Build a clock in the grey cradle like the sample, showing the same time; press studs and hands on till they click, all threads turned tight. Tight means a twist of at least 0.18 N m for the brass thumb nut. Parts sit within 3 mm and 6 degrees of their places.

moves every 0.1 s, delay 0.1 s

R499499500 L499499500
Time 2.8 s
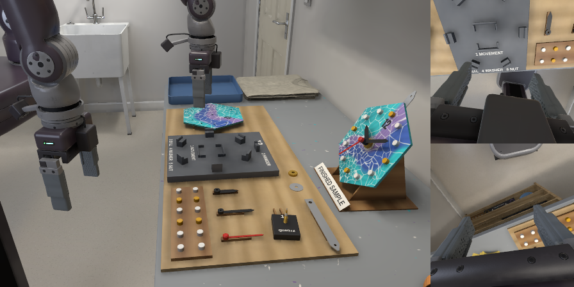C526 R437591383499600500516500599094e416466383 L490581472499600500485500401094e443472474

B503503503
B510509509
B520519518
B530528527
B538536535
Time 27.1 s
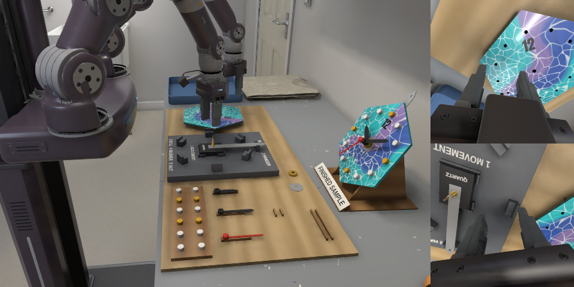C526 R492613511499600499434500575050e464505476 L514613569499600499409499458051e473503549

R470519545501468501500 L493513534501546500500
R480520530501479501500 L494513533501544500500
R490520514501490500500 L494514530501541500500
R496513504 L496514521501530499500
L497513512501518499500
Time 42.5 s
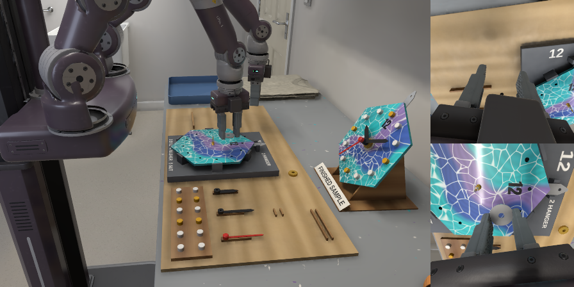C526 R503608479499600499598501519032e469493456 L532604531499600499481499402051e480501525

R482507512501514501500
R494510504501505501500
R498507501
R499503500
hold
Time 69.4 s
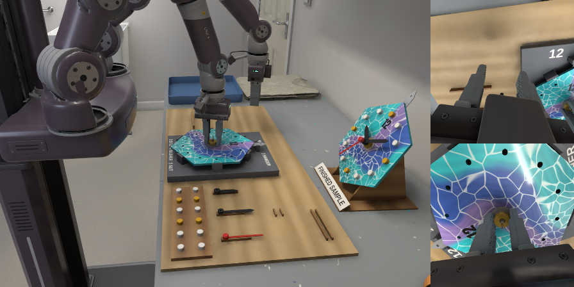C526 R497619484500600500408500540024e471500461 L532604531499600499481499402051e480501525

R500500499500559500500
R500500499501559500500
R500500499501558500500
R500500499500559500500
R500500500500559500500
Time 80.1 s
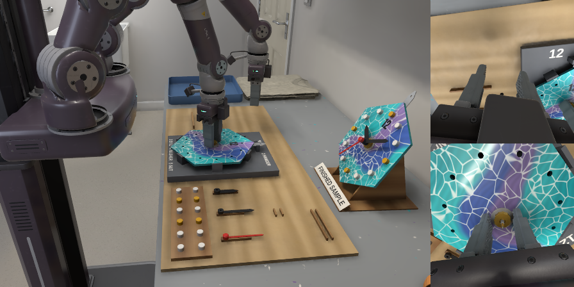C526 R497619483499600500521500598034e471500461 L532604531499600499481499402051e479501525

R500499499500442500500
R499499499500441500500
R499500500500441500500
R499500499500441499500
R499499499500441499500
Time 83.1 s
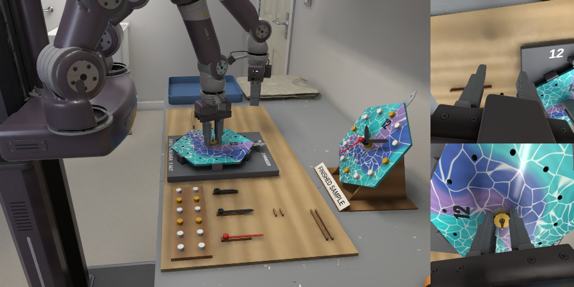C526 R497619483499600500403499478024e471500461 L532604531499600499481499402051e479501525

R499499499500559500500
R499499499500559500500
R499499499500559500500
R499499499501558500500
R499499499501558500500
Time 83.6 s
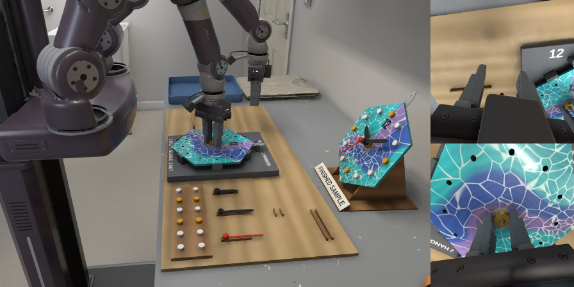C526 R497619483500600500433500574024e471500461 L532604531499600499481499402051e479501525

R499499499500559500500
R499499499500559501500
R499499499500559500500
R499499499500559500500
R499499499500559500500
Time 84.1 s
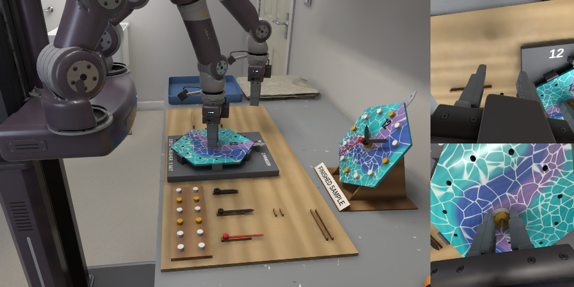C526 R497619483499600500541501591024e471501461 L532604531499600499481499402051e479501525

R500499499501558500500
R500499499501558500500
R499499499500559500500
R499499499500559500500
R499499499500559500500
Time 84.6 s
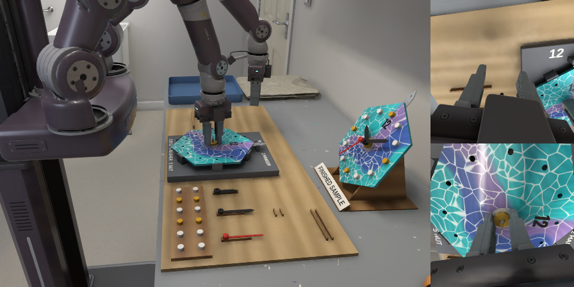C526 R497619483499600500598501520024e471501461 L532604531499600499481499402051e479501525

R499499499500559500500e503499502 Le501502500
R499499499500558500500
R499499499500546500500
R499499499500524500500
hold
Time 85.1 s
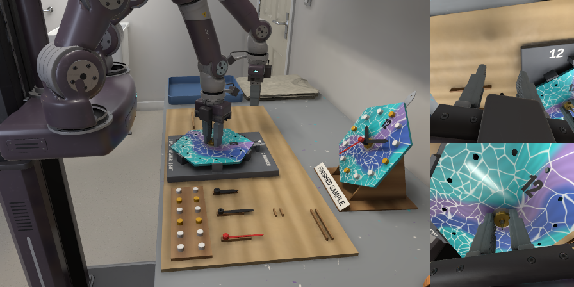C526 R497619483499600500580501440024e472500462 L532604531499600499481499402051e479502525

hold
R499499499500500500510
hold
hold
hold
R500499500500496500500
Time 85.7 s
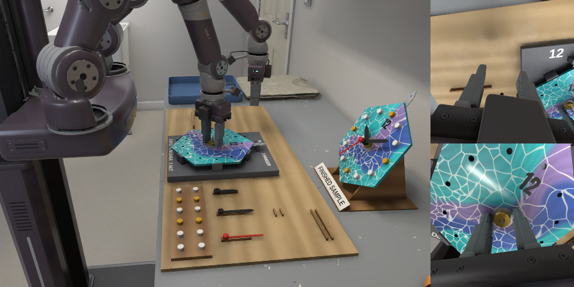C526 R497619483499600500580501439034e472500462 L532604531499600499481499402051e479502525

R500499500500478500500
R499500499500458499500
R499500499501448499500
R499499499501446500500
R499499499500445500500
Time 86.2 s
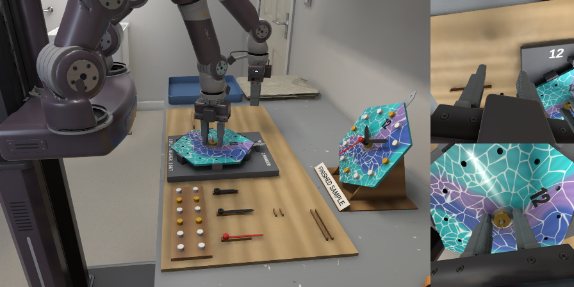C526 R497619483500600500600500494034e472500461 L532604531499600499481499402051e479502525

R499499499500445500500
R499499500500445500500
R500499500500446500500
R499499499500446499500
R499499499500446499500
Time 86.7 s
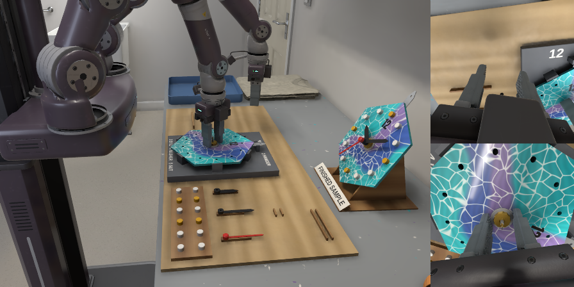C526 R497619483499600500552500585034e472500462 L532604531499600499481499402051e479502525

R499499500500445500500
R500499500500445500500
R500499499500446500500
R499499499500446500500
R499499499500446500500
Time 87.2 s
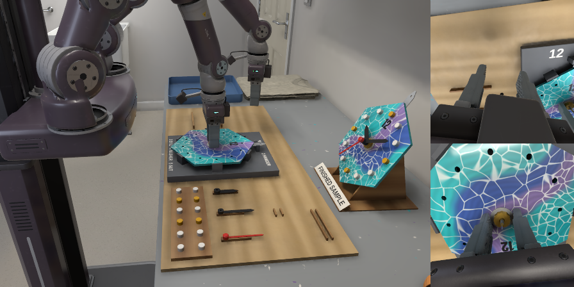C526 R497619483499600500467500594034e472500461 L532604531499600499481499402051e479502525

R499499500500445499500
R499499499500445499500
R499500499500446500500
R500500499500446500500
R500499500500449500500
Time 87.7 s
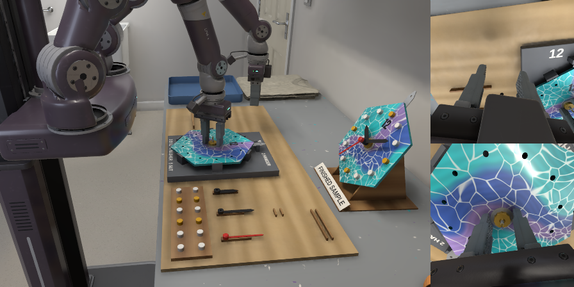C526 R497619483499600500403499525034e472500461 L532604531499600499481499402051e479502525

R499499500500467500500
R499499499500487500466
hold
R499499499
hold
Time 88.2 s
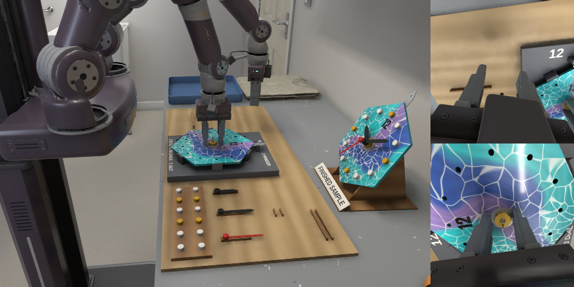C526 R497619483499600500401499486034e472500461 L532604531499600499481499402051e479502525

hold
hold
R499499499500504499500
R499499499500522500500
R499499499500541500500
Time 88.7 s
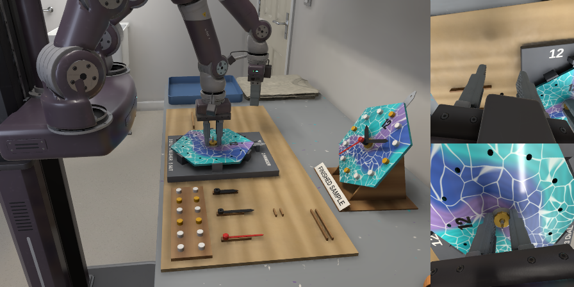C526 R497619483499600500400499491024e471500461 L532604531499600499481499402051e479502525

R500499499500551500500
R499499499500553500500
R499499499500553500500
R499499499500553500500
R499499499500553500500
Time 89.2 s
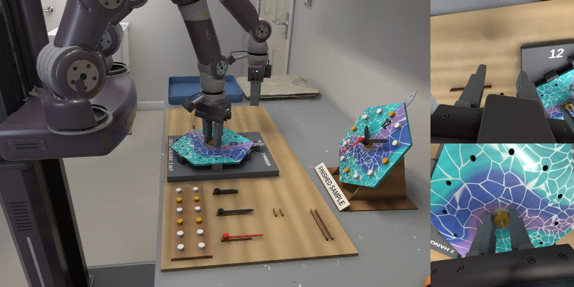C526 R497619483499600500432499573024e471500461 L532604531499600499481499402051e479502525

R499499499500553500500
R499499499500554500500
R499499499500554500500
R499499499500553500500
R499499499500553500500
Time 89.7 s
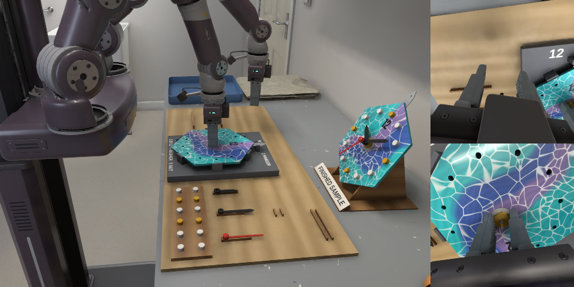C526 R497619483500600500521500598024e471500462 L532604531499600499481499402051e479502525

R499499499500553500500
R499499499500554500500
R499499499500554500500
R499499499501550500500
R499499499501532500500
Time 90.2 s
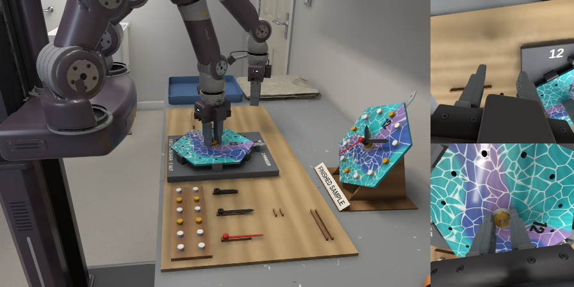C526 R497619483500600500595500531024e471500461 L532604531499600499481499402051e479502525

R499499499500513500500
hold
hold
R499499499500500500510
hold
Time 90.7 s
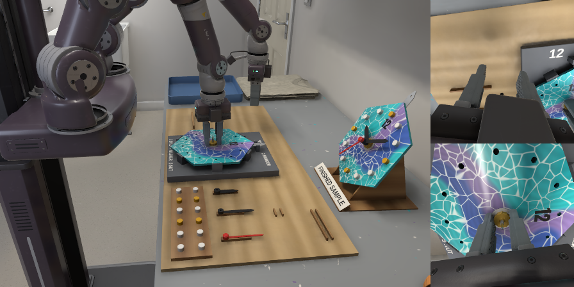C526 R497619484500600500598500521024e471500461 L532604531499600499481499402051e479502525

hold
hold
R500500499
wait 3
R499493499
R499486499
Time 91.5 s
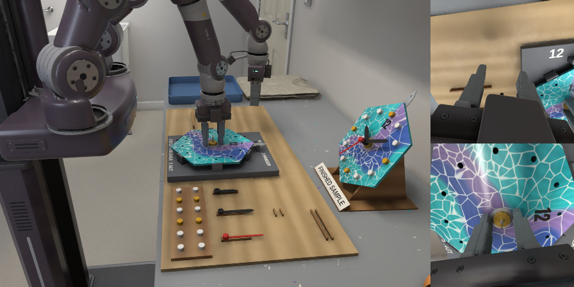C526 R497619483500600500598500521034e471500461 L532604531499600499481499402051e479502525

R499477500
R498471500
R498474500
R498482499
R499490499
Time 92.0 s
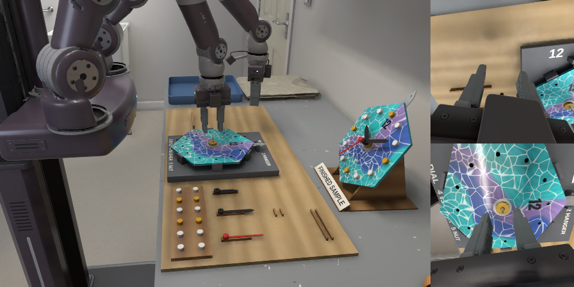C526 R497607484500600500598500521034e466492457 L532604531499600499481499402051e479502525

hold
hold
hold
hold
B494506500
B483516499
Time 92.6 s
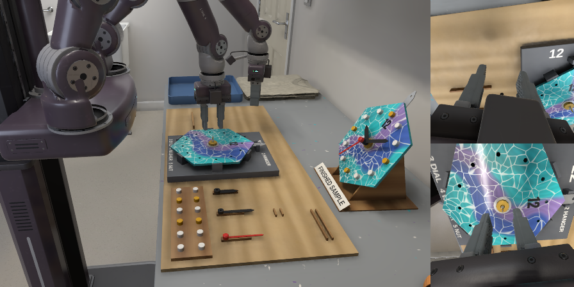C526 R497606484500600500598500521034e465492458 L532604531499600499481499402051e479502525

B472527499
B463535499
B459540498
B458540498
B463536498
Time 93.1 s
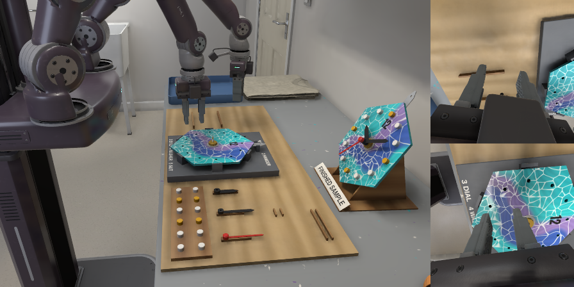C526 R475606499500600500598500520034e445492473 L511604546499600499480499402051e459501540

B471528499
B482518499
hold
hold
hold
